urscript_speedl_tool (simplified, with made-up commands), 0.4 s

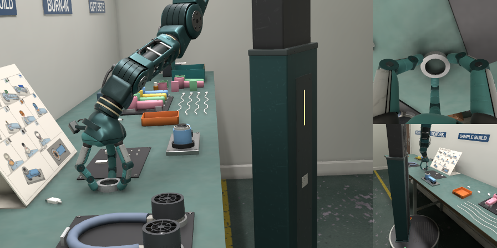R -195 363 1089, 0 100 0, 89 0 46, 52, tips 0 -33 152, 30 18 152, -30 17 152. Base. Camera 379, -1 21 98, 100 5 0

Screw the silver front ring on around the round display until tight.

speedl(in_tool([0.058, 0.010, -0.070, 0.01, 0.02, 0.11]), a=5)
rq_move(192)
set_thumb([0.000, 0.006, -0.001])
set_index([-0.005, -0.004, -0.003])
set_middle([0.005, -0.004, -0.003])
set_base([0.000, 0.000, 0.000])
